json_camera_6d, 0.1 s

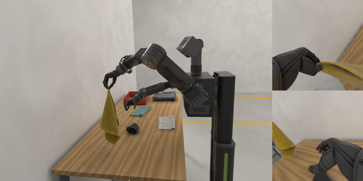R -46 139 1568, -4 71 -71, -99 4 10, 51, tips 13 7 104, 18 71 106, 3 71 105, -11 71 103, -23 70 93. L -168 -19 1218, -22 97 -5, 94 20 -26, 0, tips 16 -36 103, 17 -50 106, 3 -47 104, -10 -43 102, -23 -45 92. Base. Camera 676, -6 -97 -22
{"right": {"position": [-0.046, 0.139, 1.568], "rotation": [-0.094, -0.707, -0.701, -0.995, 0.036, 0.098], "gripper": 0.051, "thumb": [0.013, 0.007, 0.104], "index": [0.018, 0.071, 0.106], "middle": [0.003, 0.071, 0.105], "ring": [-0.011, 0.071, 0.103], "little": [-0.023, 0.070, 0.093]}, "left": {"position": [-0.168, -0.019, 1.218], "rotation": [0.246, 0.109, 0.963, 0.943, 0.204, -0.264], "gripper": 0.000, "thumb": [0.016, -0.036, 0.103], "index": [0.017, -0.050, 0.106], "middle": [0.003, -0.047, 0.104], "ring": [-0.010, -0.043, 0.102], "little": [-0.023, -0.045, 0.092]}, "base": [0.000, 0.000, 0.000]}

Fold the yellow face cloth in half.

{"right": {"position": [-0.046, 0.139, 1.568], "rotation": [-0.094, -0.707, -0.701, -0.995, 0.035, 0.098], "gripper": 0.051, "thumb": [0.012, 0.007, 0.104], "index": [0.018, 0.071, 0.106], "middle": [0.003, 0.072, 0.105], "ring": [-0.011, 0.071, 0.103], "little": [-0.023, 0.074, 0.092]}, "left": {"position": [-0.166, -0.024, 1.220], "rotation": [0.261, 0.117, 0.958, 0.937, 0.210, -0.281], "gripper": 0.000, "thumb": [0.014, -0.045, 0.099], "index": [0.017, -0.041, 0.102], "middle": [0.003, -0.045, 0.103], "ring": [-0.010, -0.043, 0.102], "little": [-0.023, -0.045, 0.092]}, "base": [0.000, 0.000, 0.000]}
